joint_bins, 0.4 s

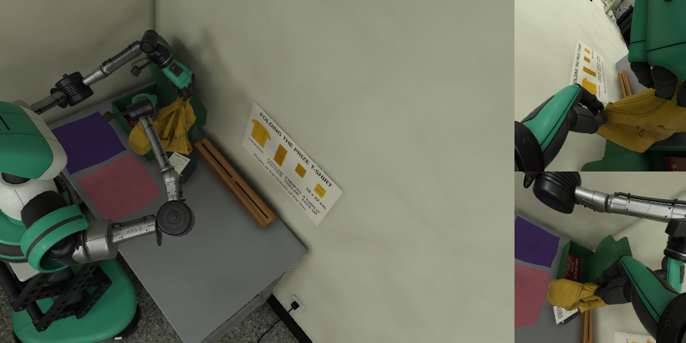R joints 107 32 -77 107 88 -67 11, 441 53 414, 21 -1 -98, 41 91 8, 0, tips 14 40 125, 22 50 126, 3 50 126, -13 47 122, -27 49 109. L joints 84 16 -34 70 69 -93 -36, 596 58 435, 24 1 -97, -29 96 -6, 0, tips 18 -43 123, 20 -59 127, 4 -54 125, -13 -49 122, -27 -51 109. Torso joints 313. Base. Camera -32 -739 1534, 48 30 -82, 74 -64 19

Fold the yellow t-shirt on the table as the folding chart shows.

128 127 128 127 128 128 128 0 128 128 128 128 128 128 128 128 128 128 128 128 128 128 128 128 128 128 128 128 128 127 0 128 128 128 128 128 128 128 128 128 128 128 128 128 128 128 128 121 52 128
